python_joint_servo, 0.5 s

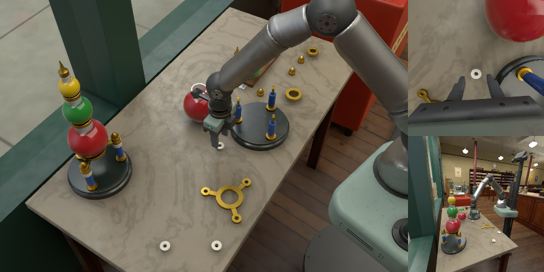R joints -21 42 7 102 -8 36 18, 510 231 51, 0 0 -100, 26 -97 0, 46. Torso joints 437. Base. Camera -106 814 1085, 49 -41 -77, -67 -74 -3
arm.servo_j([-0.360, 0.738, 0.126, 1.784, -0.143, 0.628, 0.312])
arm.gripper.move(0.046)
torso.move(0.437)
base.move(0.000, 0.000, 0.000)

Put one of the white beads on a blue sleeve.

arm.servo_j([-0.362, 0.762, 0.122, 1.783, -0.147, 0.602, 0.313])
